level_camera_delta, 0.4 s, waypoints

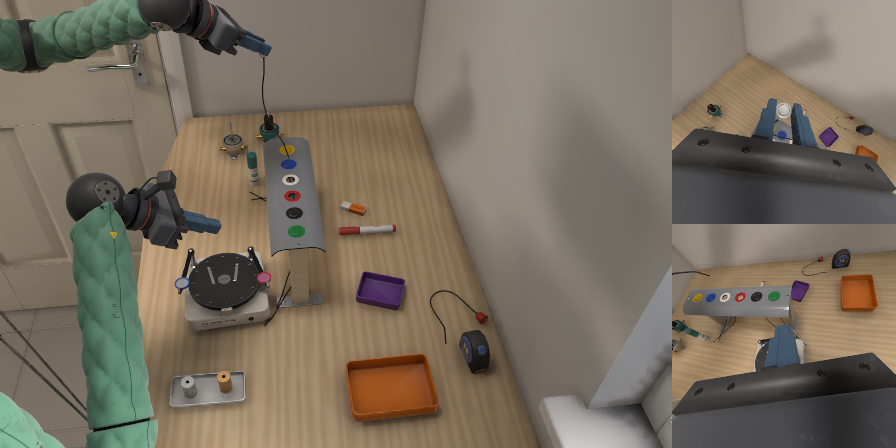R -209 796 786, 75 58 32, 39 1 -92, 0. L -138 624 1108, 71 59 39, 49 -2 -87, 21. Base. Camera 1078, 1 71 71, 100 -1 0

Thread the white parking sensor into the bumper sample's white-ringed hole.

R500500500 L504499499502502499479 B500500500
